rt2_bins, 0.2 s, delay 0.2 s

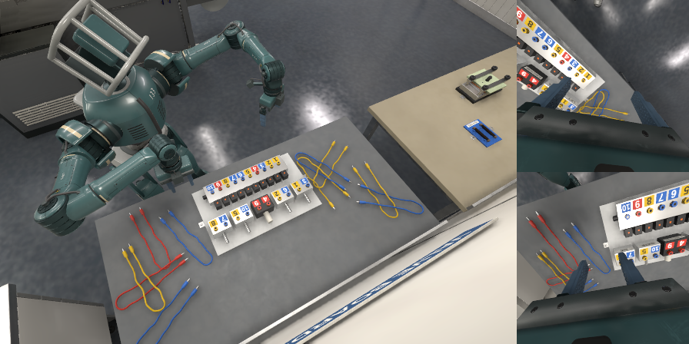R 383 -144 1122, 7 -4 -100, 56 83 0, 55. L 497 288 1143, 0 0 -100, 0 100 0, 110. Base. Camera 814 -380 1955, -24 44 -87, 87 50 1

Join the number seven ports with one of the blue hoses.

0 123 123 123 124 123 85 201 128 128 128 128 128 128 0 128 128 128
